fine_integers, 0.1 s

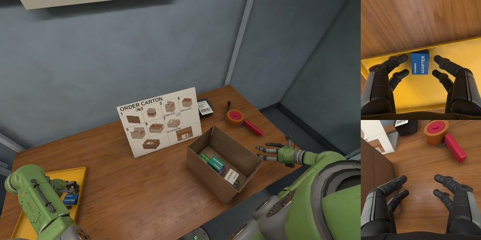R 407 -491 114, 66 33 -68, 22 -94 -25, 56, tips 18 -36 146, 18 36 147, -18 36 147, -18 -36 147. L 370 450 38, -1 -1 -100, -98 22 1, 53, tips 18 34 147, 18 -35 146, -18 -35 147, -18 35 147. Base. Camera 109 -14 803, 63 -12 -77, -18 -98 0
40701,-49118,11423,-26150,-1574,-10524,5554,1803,-3581,14628,1842,3574,14650,-1842,3612,14653,-1842,-3600,14663,36950,45047,3805,19560,-24468,-12,5291,1830,3418,14656,1842,-3473,14636,-1842,-3481,14655,-1842,3458,14681,0,0,0

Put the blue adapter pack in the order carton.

40608,-49143,11449,-26151,-1581,-10541,5535,1803,-3631,14622,1842,3594,14655,-1842,3620,14647,-1842,-3568,14660,36064,45245,3268,19603,-24531,-5,5224,1830,3418,14661,1842,-3465,14642,-1842,-3492,14660,-1842,3455,14687,2,4,0
